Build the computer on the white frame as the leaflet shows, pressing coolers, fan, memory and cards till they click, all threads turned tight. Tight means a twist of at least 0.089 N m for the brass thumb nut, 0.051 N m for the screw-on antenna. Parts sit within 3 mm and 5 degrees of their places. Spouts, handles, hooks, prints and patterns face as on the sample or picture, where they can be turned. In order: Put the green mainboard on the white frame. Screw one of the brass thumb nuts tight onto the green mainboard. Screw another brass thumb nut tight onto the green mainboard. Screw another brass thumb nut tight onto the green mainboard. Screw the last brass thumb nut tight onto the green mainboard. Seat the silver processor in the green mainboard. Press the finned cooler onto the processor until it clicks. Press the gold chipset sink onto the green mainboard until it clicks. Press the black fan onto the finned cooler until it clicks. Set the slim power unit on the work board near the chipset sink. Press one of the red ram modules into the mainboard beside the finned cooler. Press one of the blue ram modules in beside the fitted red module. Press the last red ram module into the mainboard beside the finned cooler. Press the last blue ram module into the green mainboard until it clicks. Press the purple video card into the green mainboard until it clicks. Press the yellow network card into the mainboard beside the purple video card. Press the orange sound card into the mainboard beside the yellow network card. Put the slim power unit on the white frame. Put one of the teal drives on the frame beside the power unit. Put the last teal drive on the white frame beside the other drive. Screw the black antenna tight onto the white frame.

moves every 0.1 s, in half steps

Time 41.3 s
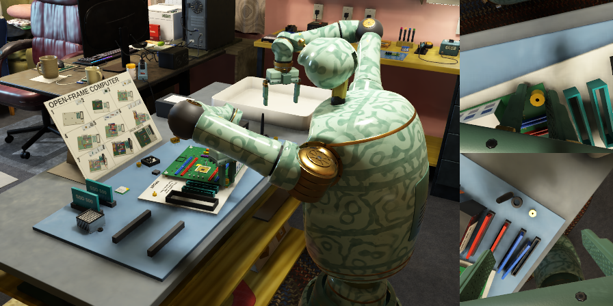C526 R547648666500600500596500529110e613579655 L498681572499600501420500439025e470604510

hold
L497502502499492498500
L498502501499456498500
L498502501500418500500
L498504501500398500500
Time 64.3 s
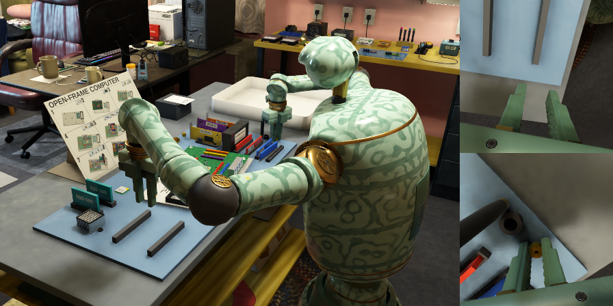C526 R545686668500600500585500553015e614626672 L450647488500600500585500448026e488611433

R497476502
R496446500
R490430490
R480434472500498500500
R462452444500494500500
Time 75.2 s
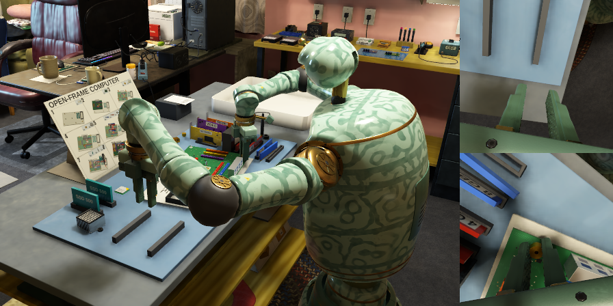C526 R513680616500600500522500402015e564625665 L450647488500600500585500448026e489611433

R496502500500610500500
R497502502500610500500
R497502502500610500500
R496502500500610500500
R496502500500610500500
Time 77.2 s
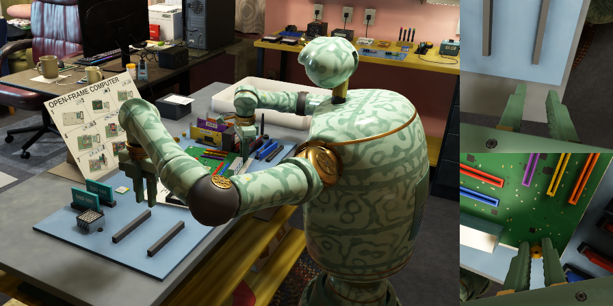C526 R512680616499600500475500597024e564647661 L450647488500600500585500448026e489611433

hold
R498504501
R498504501500492500500
R497502502500454500500
R497502502500414500500
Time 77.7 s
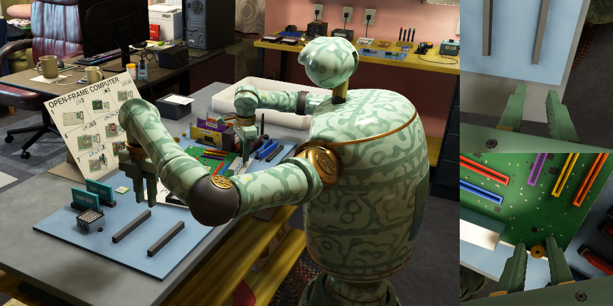C526 R513680615499600500470500595025e564646662 L450647487500600500585500448026e489612433

R498504501500394500500
R498504501500392500500
R498502501500390500500
R497502502500390500500
R497502502500390500500
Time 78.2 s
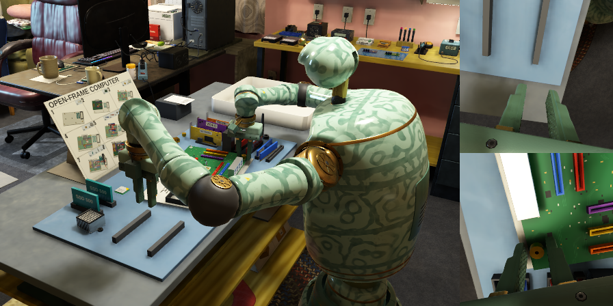C526 R513680616499600500402499520025e564638664 L450647487500600500585500448026e489611433

R497502502500390500500
R498502501500390500500
R498502501500392500500
R497502502498392501500
R497502502498390501500
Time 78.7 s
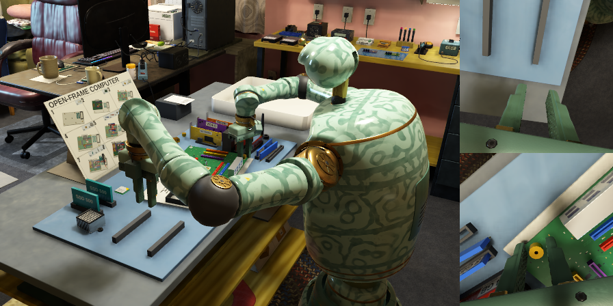C526 R512680616499600499431499428025e565631665 L450647487500600500585500448026e489611433

R497502502500390500500
R498502501500390500500
R498502501500390500500
R498504501500390500500
R497502502500390500500
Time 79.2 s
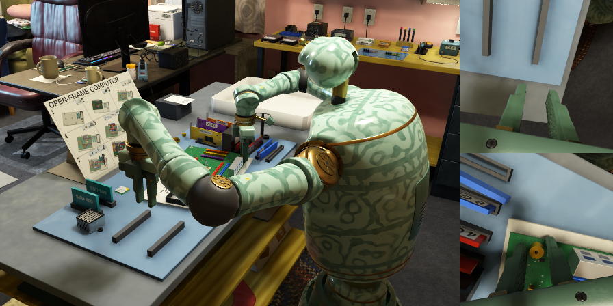C526 R513680616499600500524500403025e564625665 L450647488500600500585500448026e489611433

R497502502500390500500
R497502502498390501500
R497502502498390501500
R498502501500390500500
R497504499500390500500
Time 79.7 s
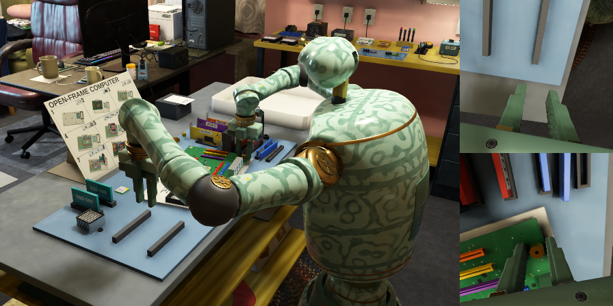C526 R513680616499600499595501468025e564619664 L450647488500600500585500448026e489611433

R496502500500390500500
R497502502500390500500
R497502502500390500500
R498504501500398500500
R498504501500436500500
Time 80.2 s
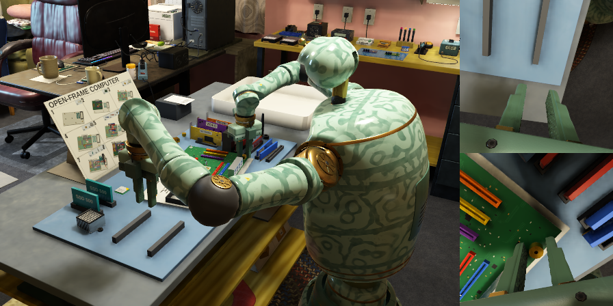C526 R513680616499600500579501562025e564615663 L450647487500600500585500448026e489611433

R498502501500474500500
hold
R497502502500500500486
hold
hold
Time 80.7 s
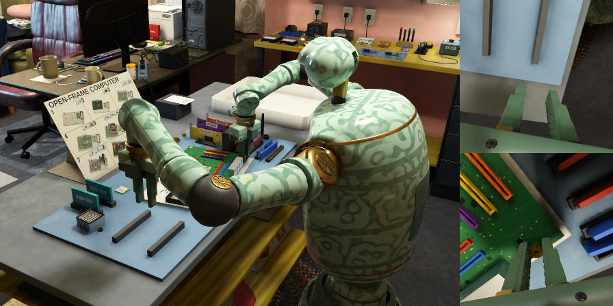C526 R512680616499600500571501570016e564614663 L450647487500600500585500448026e489611433

hold
R497504502499508498500
R497504502499546498500
R497504502500586500500
R497504502500606500500
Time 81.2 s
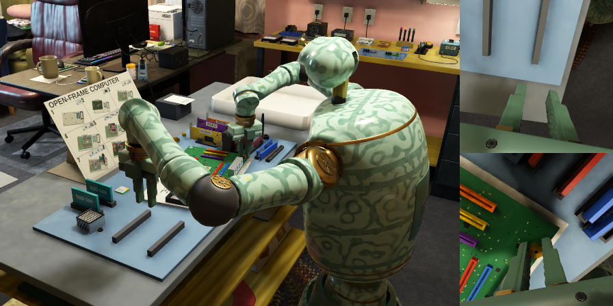C526 R512680616499600499594501535016e564616664 L450647487500600500585500448026e489611433

R498504501500610500500
R498504501500610500500
R498502501500610500500
R498502501499610498500
R498502501499610498500
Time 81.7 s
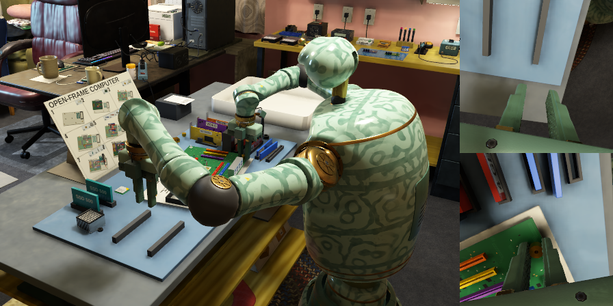C526 R513680616499600500580500440016e564621664 L450647488500600500585500448026e489612433

R498502501500610500500
R497502502500608500500
R497502499500610500500
R497502499500610500500
R497502499500610500500
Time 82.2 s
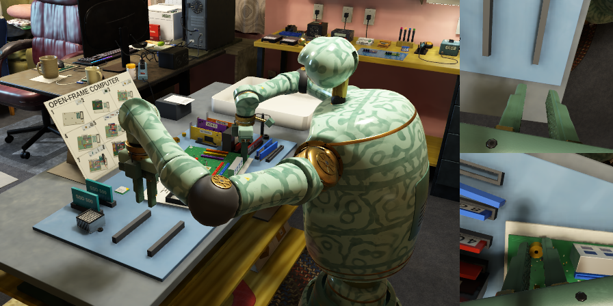C526 R513680616499600500492500400016e564626665 L450647488500600500585500448026e489611433

R497502499497610499500
R497502499497610499500
R498502501499610498500
R496502500500610500500
R497502499500608500500
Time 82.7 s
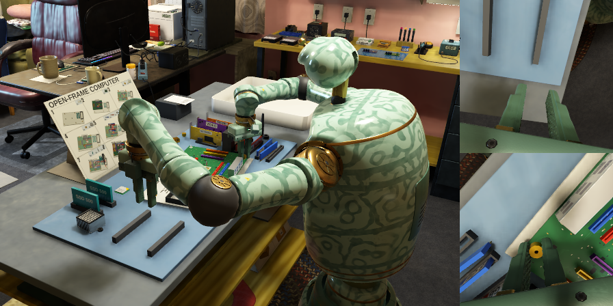C526 R513680616499600499411499454015e565633665 L450647487500600500585500448026e489611433

R497502499500608500500
R497502499499610498500
R497502499499610498500
R497502499499610498500
R497502499499610498500
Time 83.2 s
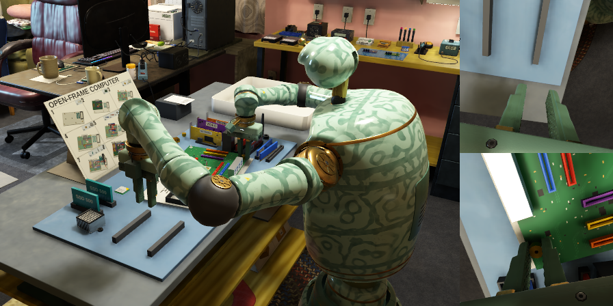C526 R512680616499600500413499550015e564639663 L450647488500600500585500448026e489611433

R497502499497602499500
R497502499498564501500
R497502499500524500500
hold
hold
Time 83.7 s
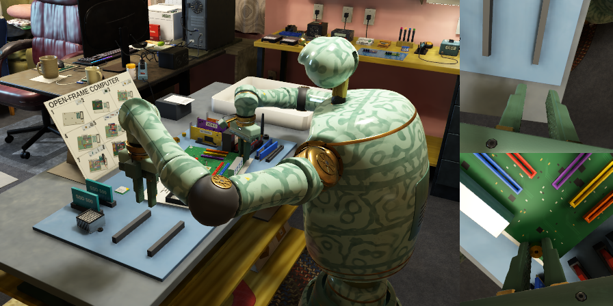C526 R512680616499600500439499579015e564643663 L450647488500600500585500448026e489611433

R497502499499500498510
hold
R498502501500498500500
R498504501
R497504502500492500500
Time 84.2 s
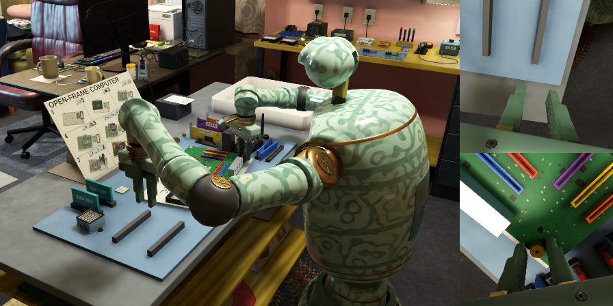C526 R513680616499600500439500579025e564643663 L450647487500600500585500448026e489611433

R497504502500456500500
R497502502500414500500
R498502501500394500500
R498502501500392500500
R498502501500390500500
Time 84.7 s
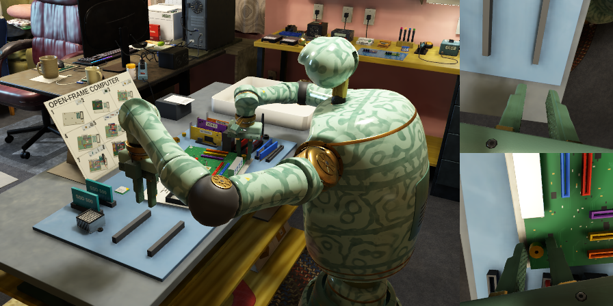C526 R513680616499600500400499510025e564637664 L450647487500600500585500448026e489611433

R498502501500390500500
R497504502498390501500
R497504502498390501500
R497502502500390500500
R497502499500390500500
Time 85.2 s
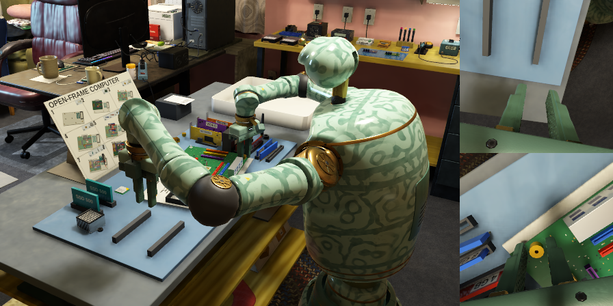C526 R512680616499600499439499421025e565630665 L450647488500600500585500448026e489611433

R497502499500390500500
R497502502500390500500
R497502502500390500500
R498502501498390501500
R498502501498390501500
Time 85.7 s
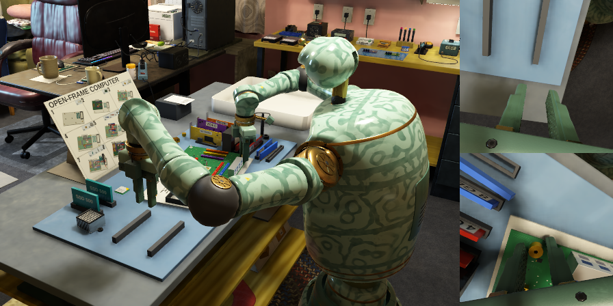C526 R513680616499600499534500406025e564624665 L450647487500600500585500448026e489611433

R497502502500390500500
R497502502500390500500
R497502502500390500500
R497502502498390501500
R498504501500390500500
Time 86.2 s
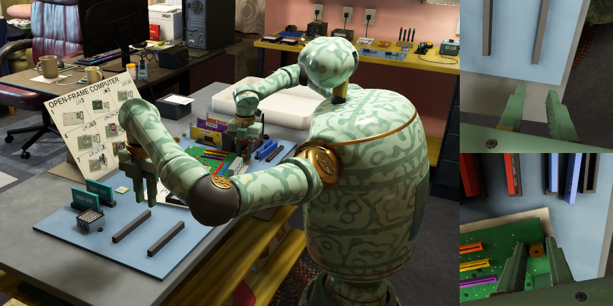C526 R512680616499600499598501479025e564619664 L450647487500600500585500448026e489611433

R498504501500392500500
R497502499500390500500
R497502502500390500500
R497502502500390500500
R497502502500390500500
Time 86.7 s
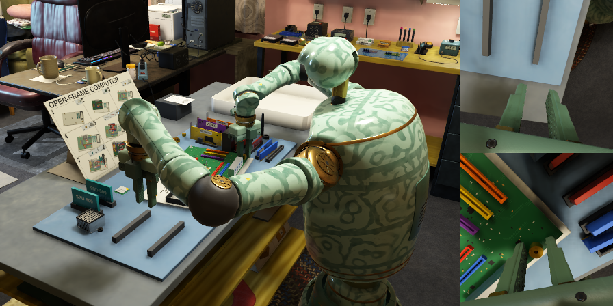C526 R512680616499600500570501571025e564614663 L450647487500600500585500448026e489611433

R498502501500398500500
R498502501500434500500
hold
hold
R496504500500500500486
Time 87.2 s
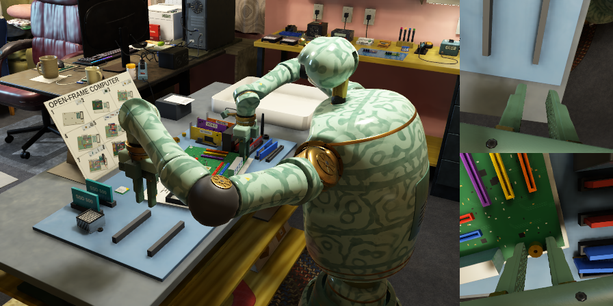C526 R513680616499600500538501593025e564612663 L450647487500600500585500448026e489611433

hold
hold
hold
R497502502499508498500
R497502502499546498500
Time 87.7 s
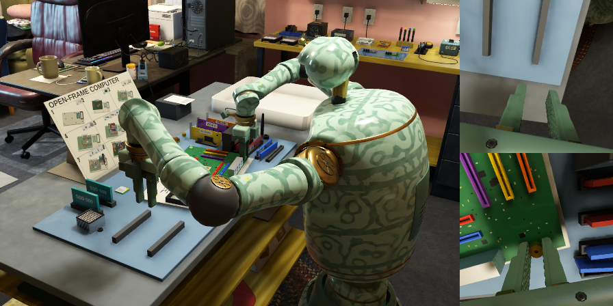C526 R513680615499600499543501590016e564612663 L450647487500600500585500448026e489611433

R497502502500586500500
R497502502500606500500
R497502502500608500500
R497502502500608500500
R497502502500610500500
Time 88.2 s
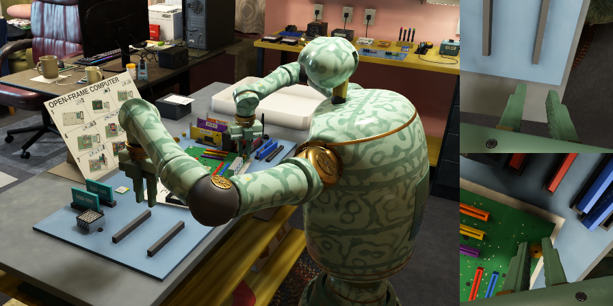C526 R512680616499600500599501517016e564616664 L450647487500600500585500448026e489611433

R497502502500610500500
R498502501500610500500
R498502501500610500500
R498502501500610500500
R498502501499610498500
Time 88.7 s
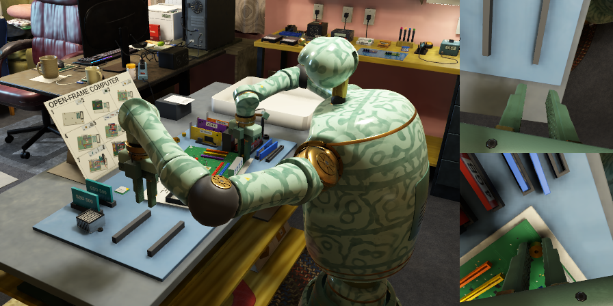C526 R512680616499600500567501426016e564621664 L450647487500600500585500448026e489611433

R498502501497610499500
R497502499500612500500
R496504500500610500500
R496504500499610498500
R497504502499612498500
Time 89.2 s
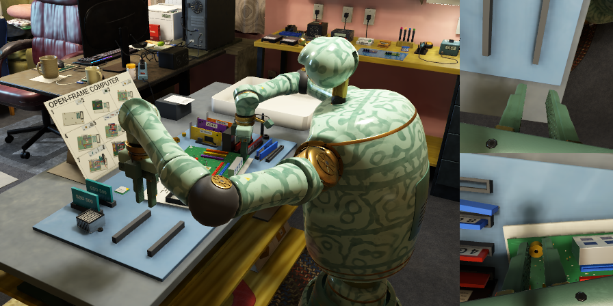C526 R512680616499600499473499404016e565627665 L450647487500600500585500448026e489611433

R498504501500612500500
R497504499500610500500
R497504499499610498500
R496504500499610498500
R496504500499612498500
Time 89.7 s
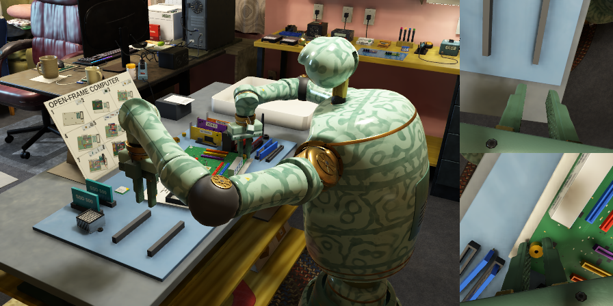C526 R513680616499600499404499471016e565633664 L450647488500600500585500448026e489612433

R497504499500612500500
R497504499500610500500
R498504501500602500500
R497504502499566498500
R498504501499526498500
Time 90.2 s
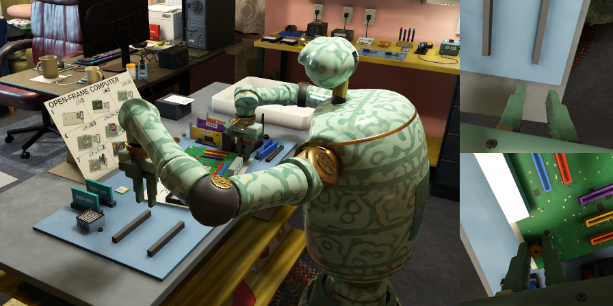C526 R512680616499600499412500548016e564639664 L450647487500600500585500448026e489611433

hold
hold
R497504499500522500500
R497504499500542500500
R498504501500534500500
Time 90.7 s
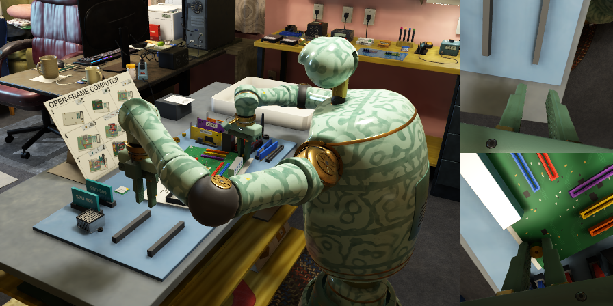C526 R512680616499600500423499564015e564641663 L450647487500600500585500448026e489611433

R498504501
hold
hold
R498504501499500498511
hold
hold
